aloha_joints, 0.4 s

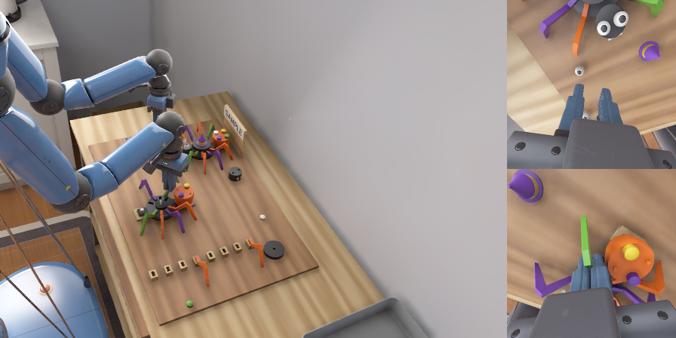R joints -25 15 85 0 -100 -17, 484 -27 61, 0 0 -100, 66 -75 0, 6. L joints -3 17 92 0 -108 -34, 534 196 112, 0 0 -100, -60 -80 0, 22. Torso joints 700. Camera 117 -1018 1119, 40 62 -67, 88 -45 12
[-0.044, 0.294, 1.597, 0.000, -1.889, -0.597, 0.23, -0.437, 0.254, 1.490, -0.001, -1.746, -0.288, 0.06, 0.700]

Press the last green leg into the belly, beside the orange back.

[-0.044, 0.294, 1.597, 0.000, -1.888, -0.597, 0.23, -0.430, 0.247, 1.458, 0.007, -1.704, -0.294, 0.00, 0.700]
